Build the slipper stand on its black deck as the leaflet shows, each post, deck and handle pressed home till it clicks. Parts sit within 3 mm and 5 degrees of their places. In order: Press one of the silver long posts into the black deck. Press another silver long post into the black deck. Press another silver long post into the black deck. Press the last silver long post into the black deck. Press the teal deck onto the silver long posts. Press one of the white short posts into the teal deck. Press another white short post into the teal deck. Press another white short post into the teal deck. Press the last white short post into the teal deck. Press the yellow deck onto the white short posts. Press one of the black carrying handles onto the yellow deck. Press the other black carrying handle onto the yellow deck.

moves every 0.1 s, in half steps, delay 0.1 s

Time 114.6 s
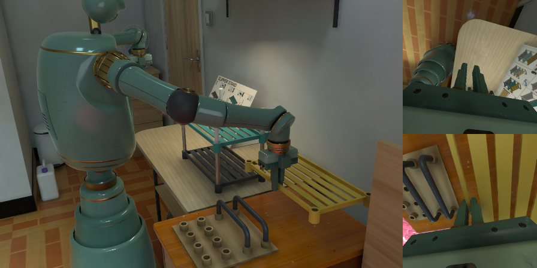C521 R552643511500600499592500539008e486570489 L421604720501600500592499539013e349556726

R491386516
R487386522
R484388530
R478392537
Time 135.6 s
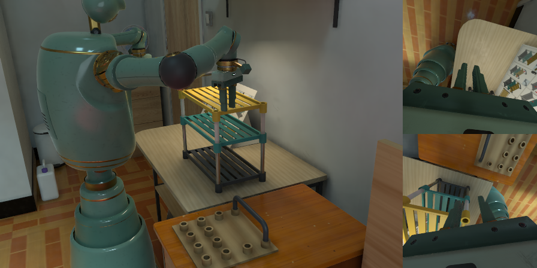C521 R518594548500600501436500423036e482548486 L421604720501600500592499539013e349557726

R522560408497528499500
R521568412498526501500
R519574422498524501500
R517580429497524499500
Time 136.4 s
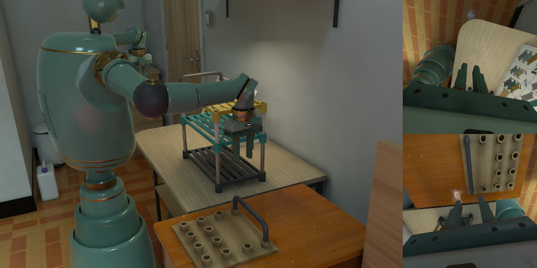C521 R527625516499600500413499451036e468562475 L421604720501600500592499539013e349557726

R505596474499512498500
R502586484499508498500
R501566491499506498500
R500544496
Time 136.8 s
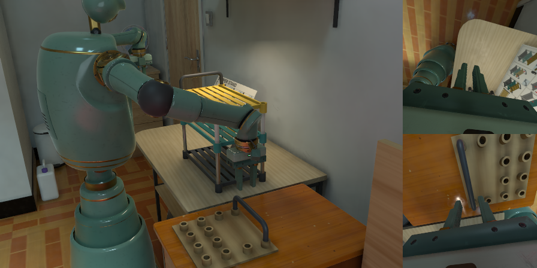C521 R528645510499600500409499459036e471561477 L421604720501600500592499539013e349557726

R499522498
R497508499499500498500
R500500500
hold
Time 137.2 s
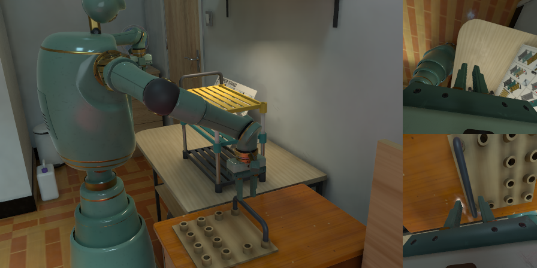C521 R528652510500600500408500461036e474561479 L421604720501600500592499539013e349557726

R500502500
R498518501
R497538499
R497552499
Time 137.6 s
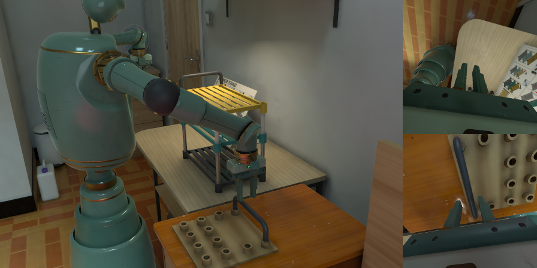C521 R528653510500600500408500461036e474561479 L421604720501600500592499539013e349557726

R497554499e525508520
R499544498e517514515
R499532498
R500516500
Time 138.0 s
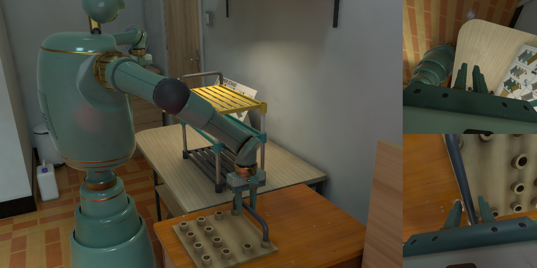C521 R528664510500600500408500461036e480562483 L421604720501600500592499539013e349557726

hold
hold
R498498501500500500464
hold
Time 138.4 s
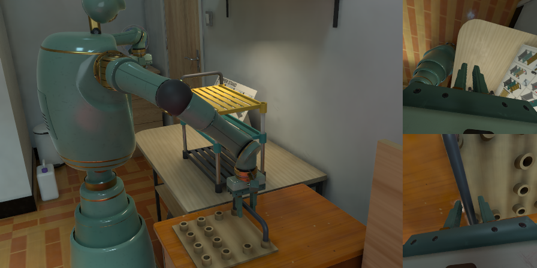C521 R528667510500600500408500461036e481563484 L421604720501600500592499539013e349557726

hold
hold
R500498500
R500488500
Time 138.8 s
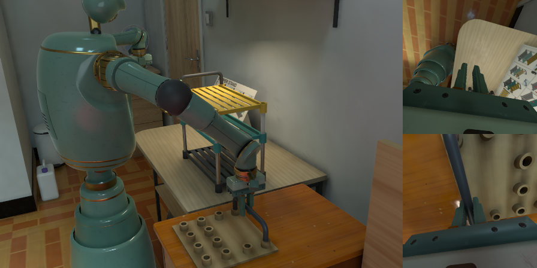C521 R528666510500600500408500461015e481563484 L421604720501600500592499539013e349557726

R500472500
R500454500
R498440501
R498426505500494500500
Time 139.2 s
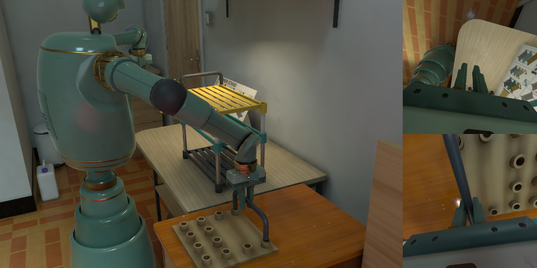C521 R528659510500600500408500461015e478562482 L421604720501600500592499539013e349557726

R499412509500488500500
R498404518501480502500
R498400529501474502500
R498402539499470503500
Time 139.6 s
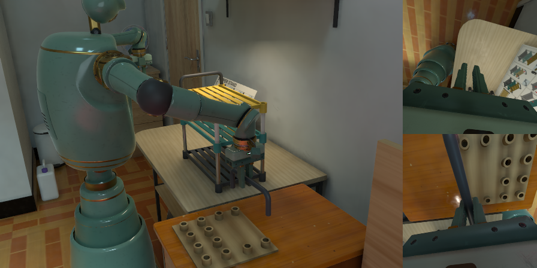C521 R528640512501600500413501450015e470560477 L421604720501600500592499539013e349557726

R499408546499466503500
R499416552499462503500
R499426552501462502500
R499434552501462502500
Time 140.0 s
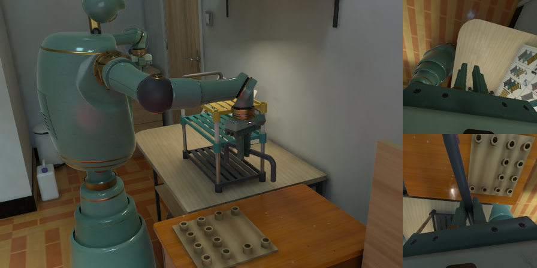C521 R527621522501600499429500430015e470559477 L421604720501600500592499539013e349557726

R499438552501462502500
R499444552498462501500
R498448550498464501500
R498450550500464500500
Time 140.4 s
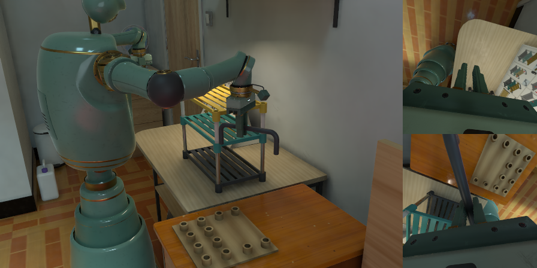C521 R527608533501600499451499413015e476557480 L421604720501600500592499539013e349557726

R498452550501464502500
R497452553501462502500
R497454553500462500500
R497456553500464500500
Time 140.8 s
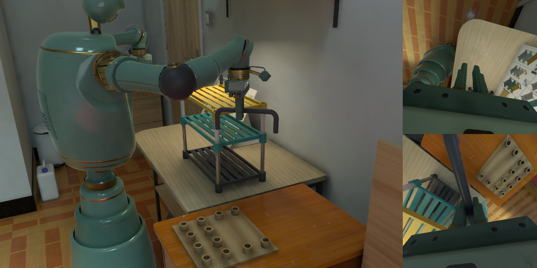C521 R526597544500600499478499403015e483553486 L421604720501600500592499539013e349557726

R498458555500464500500e531474535 Le499500498
R499460556500464500500e532472537
R499460556500464500500e531474539
R498462559500464500500e530472544
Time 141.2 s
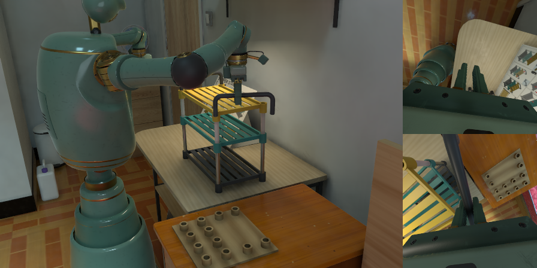C521 R526588556500600499505499400015e490548493 L421604720501600500592499539013e349557726

R495464564500464500500e532476548
R497472563500466500500e531480550
R498482559500470500500
R498500544502478499500
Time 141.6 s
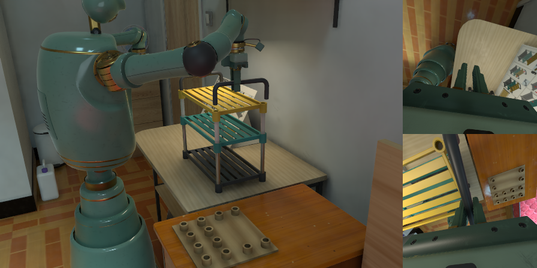C521 R525582570501600498531498405015e497543504 L421604720501600500592499539013e349557726

R498516527502486499500
R499514513
R500506504500498500500
hold
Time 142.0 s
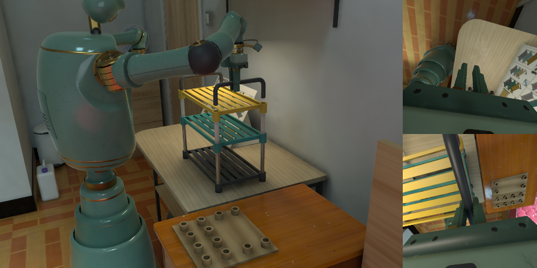C521 R525584575501600499540499408015e500543509 L421604720501600500592499539013e349557726

hold
R499514498501500497500
R498528501500500496500
R498528501
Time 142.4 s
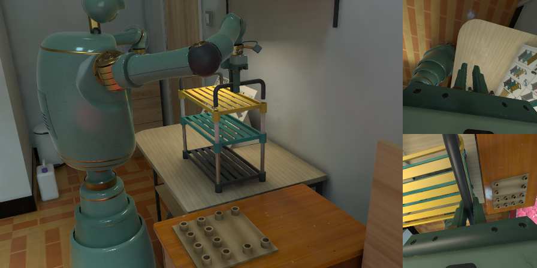C521 R525586575502600499540498408015e500544509 L421604720501600500592499539013e349556726

R500520500
R499516498
R499516498
R499516498
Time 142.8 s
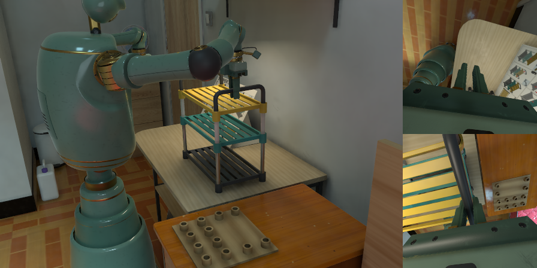C521 R525591575503600499540498408015e500547508 L421604720501600500592499539013e349557726

R500514500
R500510500
R500510500
hold
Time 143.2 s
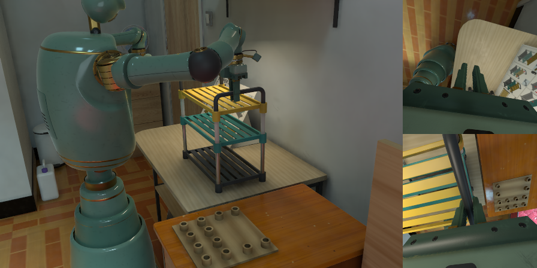C521 R525593575503600499540498408015e500548508 L420604720501600500592499539013e349556726

hold
R500500500
hold
hold
hold
R500498500500500500500
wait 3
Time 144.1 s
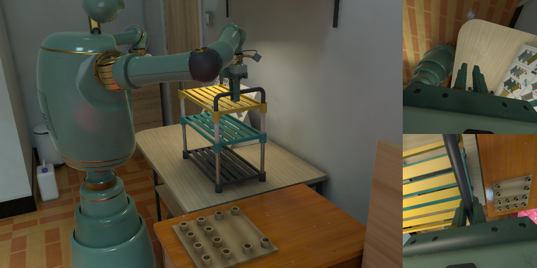C521 R525593575502600499540499408015e500548508 L421604720501600500592499539013e349557726

R498498501500500500521
hold
hold
R499500498
R499498498
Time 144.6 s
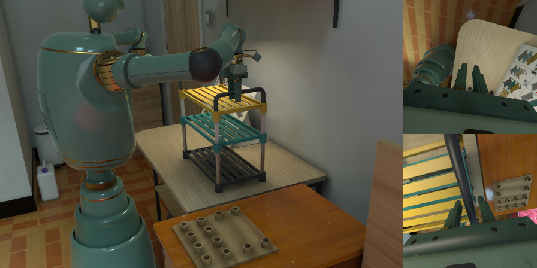C521 R525593576502600499540499408036e500548508 L421604720501600500592499539013e349556726

R499484498
R498466501499500498500
R498442501
R500430494
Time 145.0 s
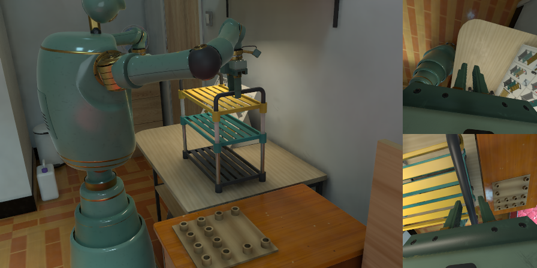C521 R525588575503600499540498408036e500546508 L421604720501600500592499539013e349557726

R514442469
R528462440
R537476421
R542484415
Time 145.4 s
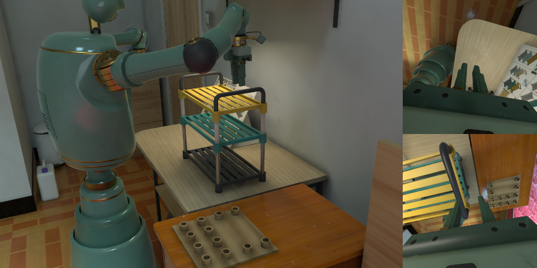C521 R529576567503600499540498408036e498541505 L421604720501600500592499539013e349556726

R543488414
R542490417498500501500
R542494415
R540498415
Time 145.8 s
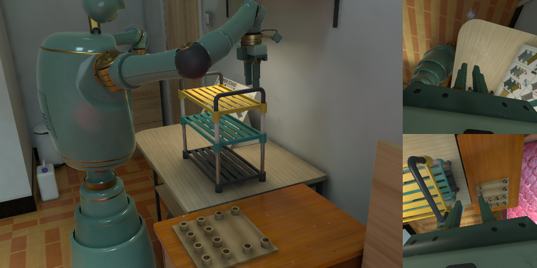C521 R539574549502600499540498408036e493543498 L421604720501600500592499539013e349557726

R537502421
R531506436
R521512455
R513514473
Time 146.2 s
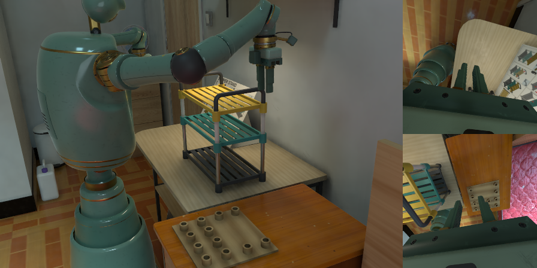C521 R546575533502600499540498408036e490545494 L421604720501600500592499539013e349556726

R506508489
hold
hold
R498500501500500500540 L500500500500500500540
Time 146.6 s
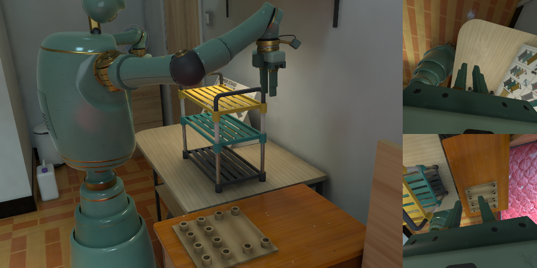C521 R548576531503600499540498408036e490547493 L421604720501600500592499539013e349556726

R497500499500500500540 L500500500500500500540
R499500498500500500540 L497500499500500500540
R500498500500500500534 L497498499500500500540
L500498500500500500540
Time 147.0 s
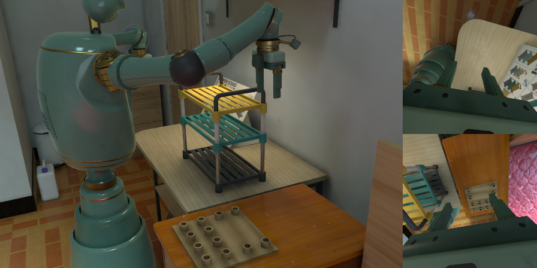C521 R547576531503600499540498408096e490547493 L421604720501600500592499539070e349557726

L500500500500500500525
hold
hold
hold
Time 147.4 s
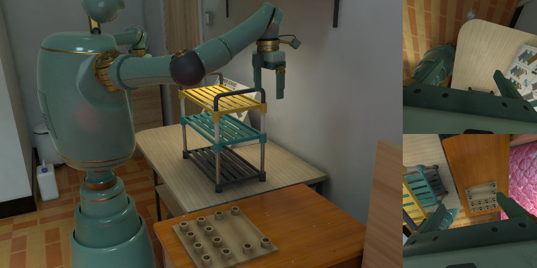C521 R547576531503600499540498408110e490547493 L421604720501600500592499539110e349557726

hold
hold
hold
hold
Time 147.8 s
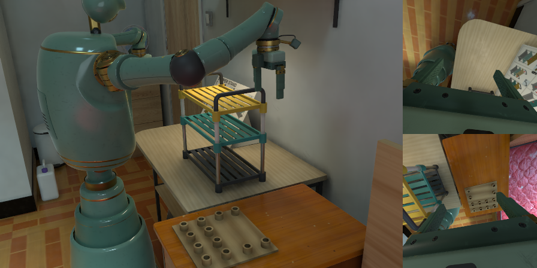C521 R547576531503600499540498408110e490547493 L421604720501600500592499539110e349557726

hold
hold
hold
hold
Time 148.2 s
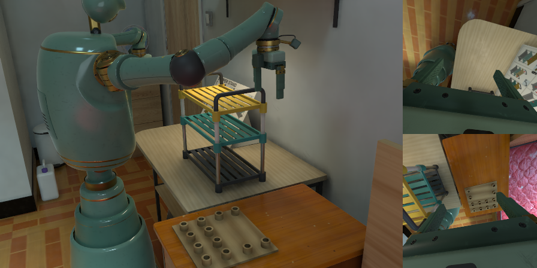C521 R547576531503600499540498408110e490547493 L421604720501600500592499539110e349557726

done
